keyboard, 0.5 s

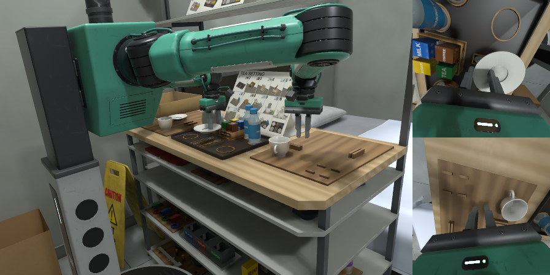R 295 317 948, 0 100 0, -87 0 50, 16. L 7 345 1240, 0 100 0, -77 0 -64, 35. Base. Camera 427, -3 30 95, 100 8 0

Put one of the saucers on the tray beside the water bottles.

L> d51 f29 s68 q9 x10
